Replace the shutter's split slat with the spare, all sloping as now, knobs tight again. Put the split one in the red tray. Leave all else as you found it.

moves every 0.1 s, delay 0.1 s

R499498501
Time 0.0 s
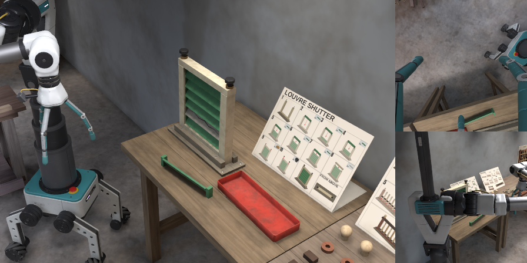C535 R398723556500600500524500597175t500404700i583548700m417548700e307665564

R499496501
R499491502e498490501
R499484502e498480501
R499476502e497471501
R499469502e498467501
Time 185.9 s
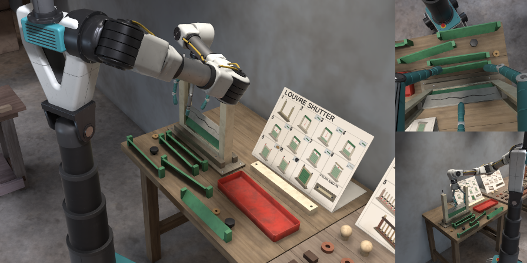C535 R495755659481597484515519597101t500448700i552530700m449529700e524686578

R540518518476551504500i496498500m504498500e485482541
R535520515477543502500i496498500m503498500e479480545
R529519512481535500500i497498500m502499500e475483546
R520515508486525499500
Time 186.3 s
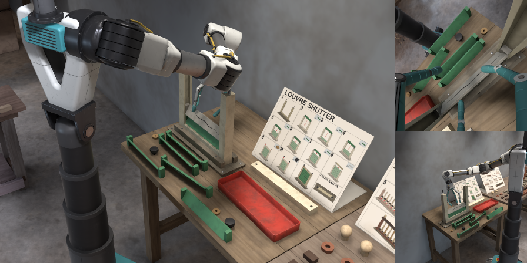C535 R507760664463589474561545565094t500448700i547527700m454526700e519681591

R511508503492514499500
Ri499500500
hold
hold
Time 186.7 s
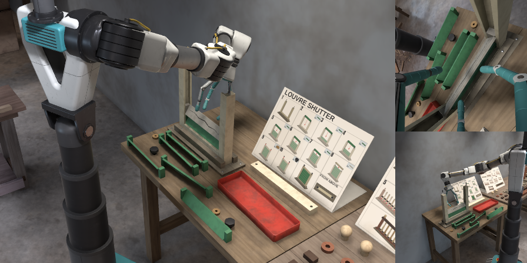C535 R511763666458586472571551549092t500448700i546526700m454526700e512678601

R499499499500500499500
hold
hold
R495505497
R491512494
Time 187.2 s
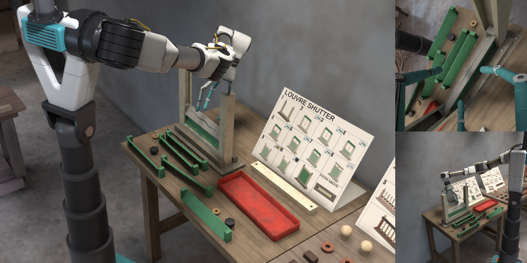C535 R512763666459587471571550549092t500448700i546526700m454526700e512678601

R486522490
R484527489
R486524490
R489517492
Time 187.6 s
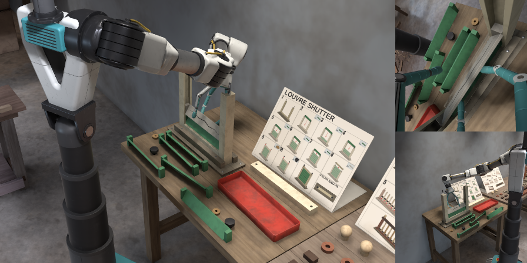C535 R508771663459586471571550549092t500448700i546526700m454526700e512682598

R492509495
R494503496
R496498497
R497493498
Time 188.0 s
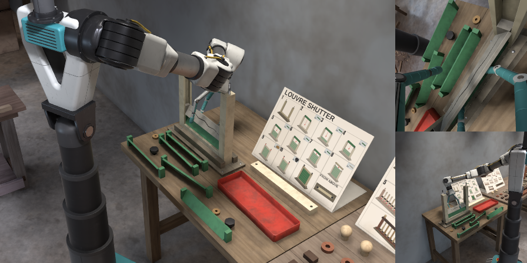C535 R506774661459587471571550549092t500448700i546526700m454527700e511685596

R498484499
R498473499
R498464499
R498458499i500498500m501498500
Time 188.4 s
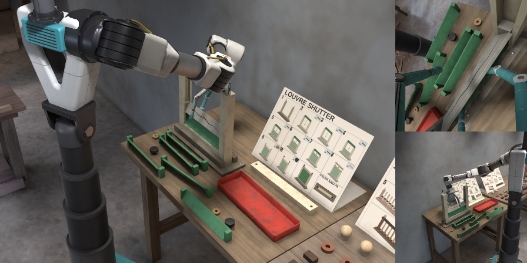C535 R505769661459587472571550549093t500448700i545528700m454527700e513685594

R498455499e516485493
R498454499500500500500i500497500e516482495
R498454500m501497500e518476496
R498455499e517474498
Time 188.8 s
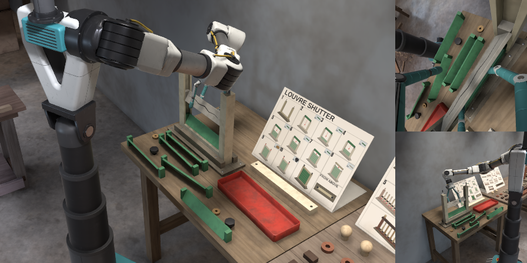C535 R506755661459587472572549549093t500448700i546527700m455527700e519681591

R498454499e518469499
R498454499i499497500e518464499
R498454499i499497499m501497499e517463500
R497455499e513468500
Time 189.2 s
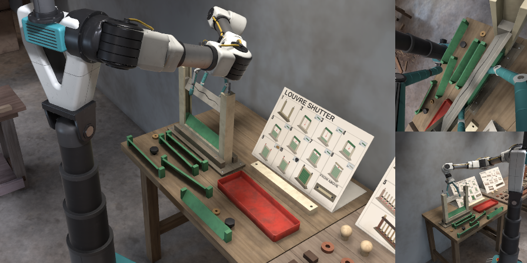C535 R506741661459587472572549549092t500448700i546527700m455527700e525671590

R498461499i499496500e510472501
R497469499t500503500i497497500m500498500e507476502
R498480499t500505500i500499501m500499501e505481502
R498488499e502490502
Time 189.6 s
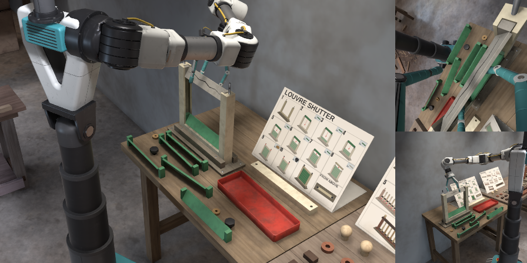C535 R505729661459587472572549549091t500450700i545527699m455527699e530661589

Rt500505500m500499500
R498496500t500505500i501499500
R498497500t500505500m499499500
R498497500t500505500
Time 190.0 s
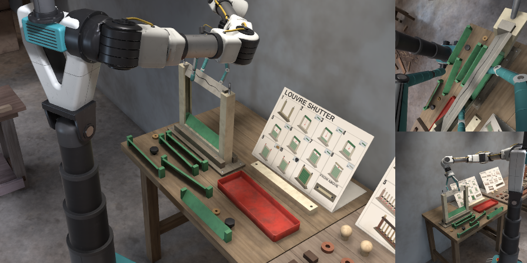C535 R505727661459587472571550549087t500456700i546528700m454527699e530658589

R498497499t500505500m500499500
R499497499t500505500m500499500
R499497499t500505500
Rt500505500
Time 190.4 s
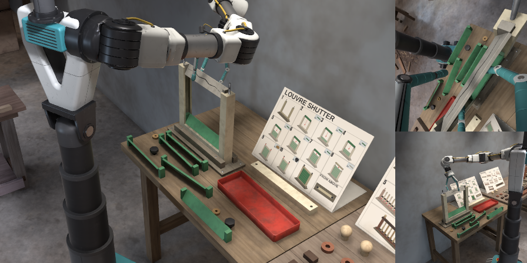C535 R505727661459587472571550549084t500462700i546528700m454528700e530658589

R498497500t500506500
R498497500t500506500
R498496500t500506500
Rt500506500
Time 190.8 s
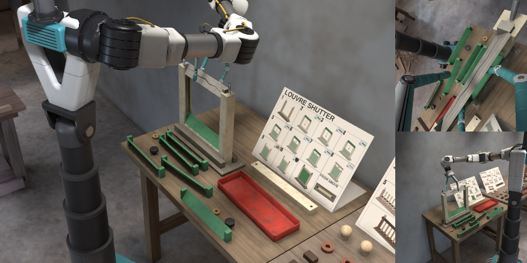C535 R506726661459587472571550549079t500470700i546528700m454528700e530658590

R499497499t500506500
R499497499t500506500
Rt500506500
R498497499t500506500
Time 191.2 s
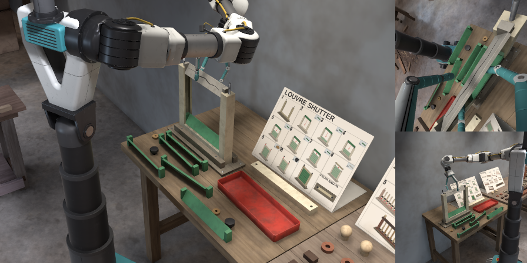C535 R506726661459587472571550549074t500478700i546528700m454528700e530658590

R498497500t500506500
R498497500t500506500
R499497500t500506500
R499497499t500506500
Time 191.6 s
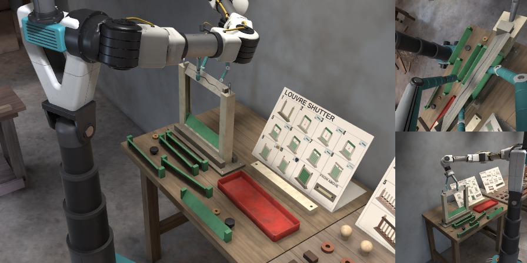C535 R506725661459587472571550549069t500485700i546528700m454528700e530658590

R499497499t500506500
R498497499t500506500
R498497500t500506500
R498497500t500502500
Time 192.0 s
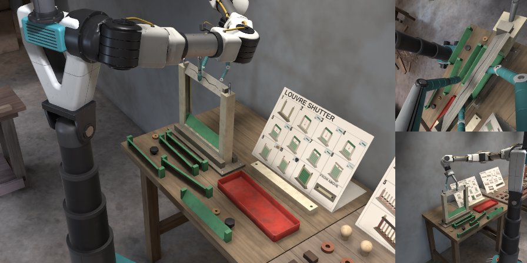C535 R506725661459587472571550549064t500493700i547528700m454528700e531657590

R498497500t500504498i493495499m507495499
R499497500t500505497i491494499m509494499
R499496499t500505498
Rt500504499i494496500m506495500
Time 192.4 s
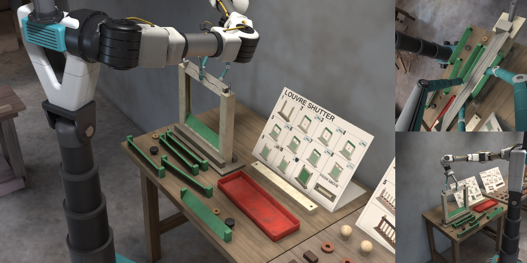C535 R506724662459587472571550549052t500499697i541525699m459525699e531657590

R498496499t500503500i495496500m505495500
Rt500503500m505495500
Ri496495499m505495499
R497497499t500503500i495495499m505495499
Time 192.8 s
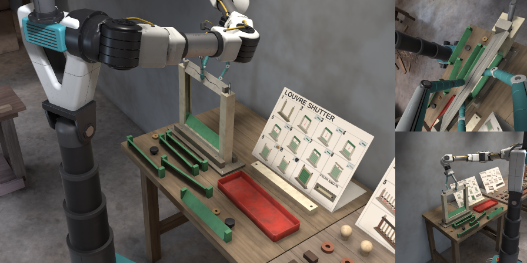C535 R506724662459587472571550549049t500503697i538524699m462524699e531657590

R497496499
Rt500502500m505495500
R498496499t500502500i496495500
Ri495495500m504495500
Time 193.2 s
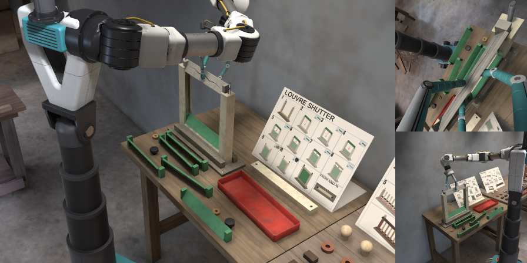C535 R506723662459587472572550549047t500505697i536523699m465523699e531657590

Rm504495500
hold
Rt500502499i497494499m504495499
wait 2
R498495499
R498491500i497494500m502495500e501490502
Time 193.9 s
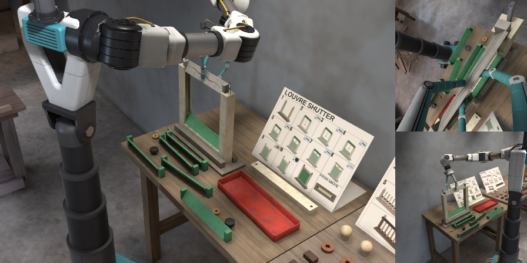C535 R507723662459587472571550549044t500505698i534522699m467522699e531657590

R498484500e503482501
R497478499t500503499e504480499
R491470494i499494500m501498500
R484465488e510479489
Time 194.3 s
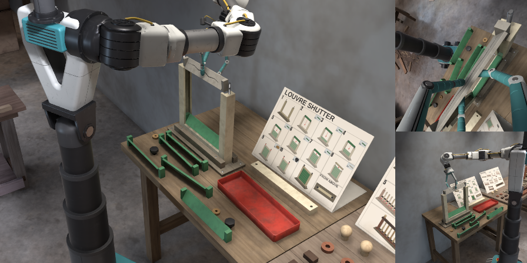C535 R506718662459587472572550549041t500504698i533521699m468520699e532652590

R477474473e517481475
R474490458e521490464
R485509446m500496499e523501452
R500522441500501502500e522510446
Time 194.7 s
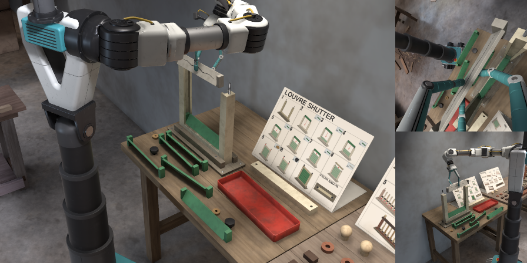C535 R499711653460587472572549549041t500504698i533520700m468521699e536646583

R513529440m499495500e520511442
R518532439
R519532439
R519532439499500501500
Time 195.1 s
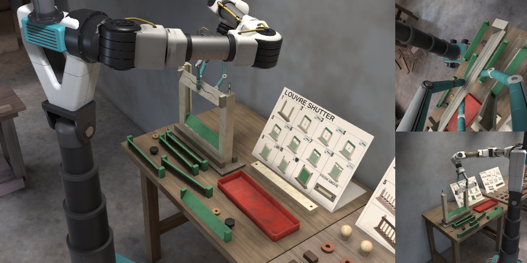C535 R503721633458587473571550549041t500504699i533520700m468520699e543649564

R520532440499501501500
R521533442
R523535443
R525537445500500501500
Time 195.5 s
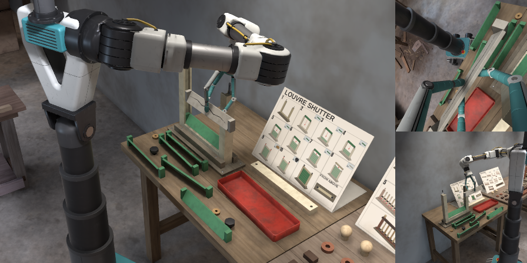C535 R510732614457586473571551548041t500504699i533520700m468520699e546652545

R528539448
R530541452i500496499
R533542455499501500500
R535544459499501500500
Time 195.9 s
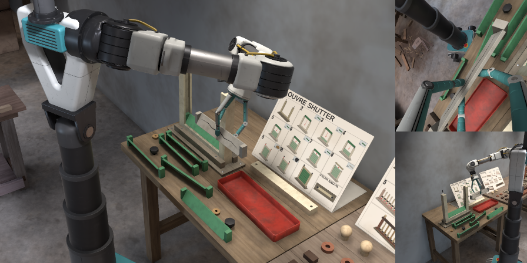C535 R520746597456585473571552548041t500504699i533520699m468520699e546653531

R537546462
R539547465500500500500
R540548468
R540548469501501500500
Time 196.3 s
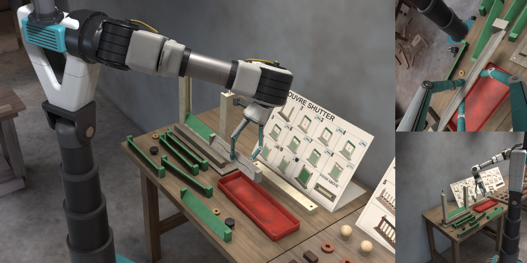C535 R533761584454585472570553547041t500504699i534520699m468520699e545656525

R540548470500501500500
R538545471
R531536476
R522526483
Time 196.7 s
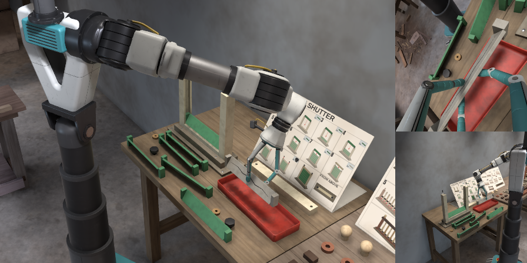C535 R546777575453584473570554546041t500504699i534520699m468520699e543662527

R512514490
hold
hold
hold
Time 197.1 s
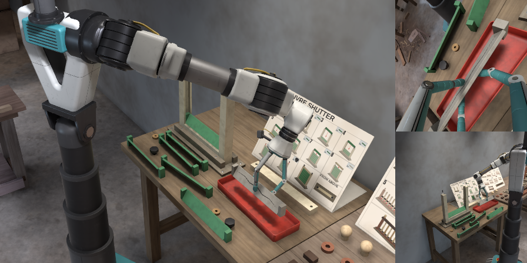C535 R551783572453584473571554546041t500504699i534520699m468520699e543666529

hold
R498502499
R498508500
R498518500
R499526500e495517518
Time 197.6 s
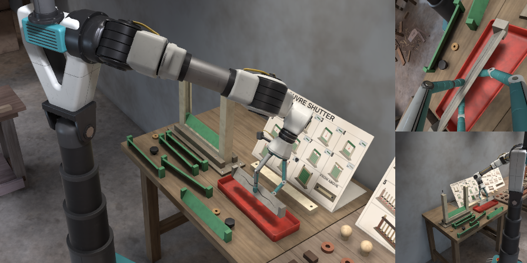C535 R551785571454584473571554546041t500504699i534520699m468520699e542666530

R499528500501500500500e495518520
R499526500
R499522500
R498517499
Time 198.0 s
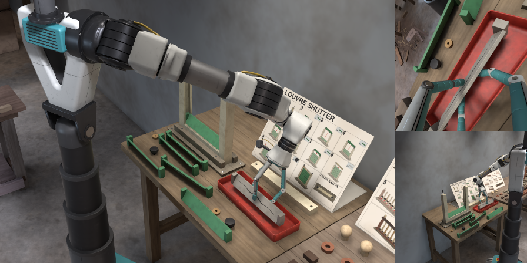C535 R551794572453584473570554546041t500504699i534520699m468520699e541671535

R498510499
hold
hold
hold
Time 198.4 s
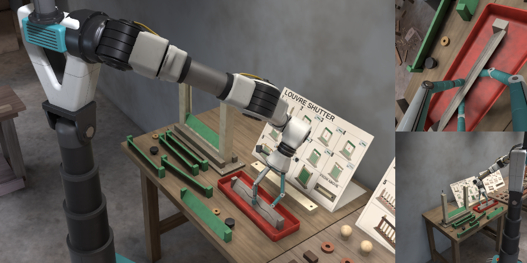C535 R551798572453584474570554547041t500504699i534520699m468520699e540674537

hold
R500499500t500503499i500498500m500498500
R501500501t500501500i500501500m500500499
R502501502t500499500i501500500m499500500
R503501503t500498500i502501500m498501500
R504497503t500497500i503500500m497501501
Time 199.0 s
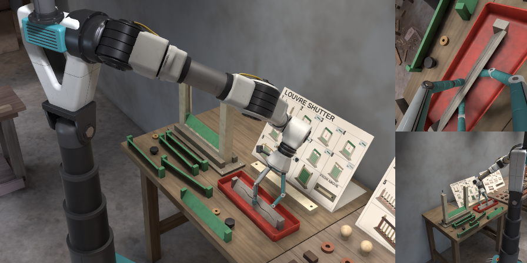C535 R551798572453584474570554547041t500503699i534521699m467520699e540675538

R506492505t500497500i503501500m497502500
R509485506t500487500i507504500m493504500
R511479508t500481501i498499501m502498500
R510472511502497500500i491495500m509494500
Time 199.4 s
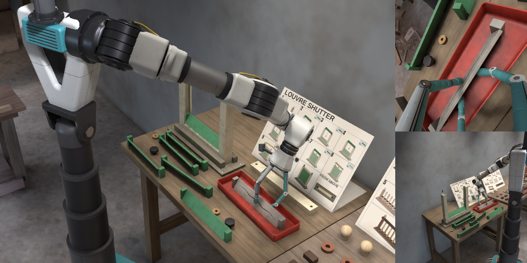C535 R554797573453584474570553547047t500497699i538522699m463522699e539675540

R505467513506492500500t500492500i490494500
R490469515515478500500i490494500m510494500
R475475514524465499500i490494500m510494500
R460482514530454498500i490494500m510494500e505473453
